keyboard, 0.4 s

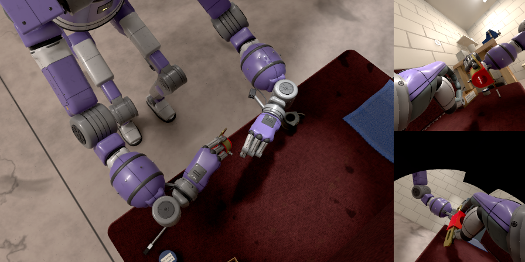R 8 847 384, 49 57 66, 44 -82 38, 24, tips 14 21 124, 15 76 126, 6 45 63, -10 43 56. L 75 866 359, -47 58 -67, 19 81 56, 0, tips 18 -36 106, 20 -53 107, 6 -44 63, -10 -42 56. Camera 986, -5 89 46, 100 6 0

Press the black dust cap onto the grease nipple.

R> a2 r4 w8 i2 q1 l2 x15 L> a4 r5 s2 k3 e1 j1
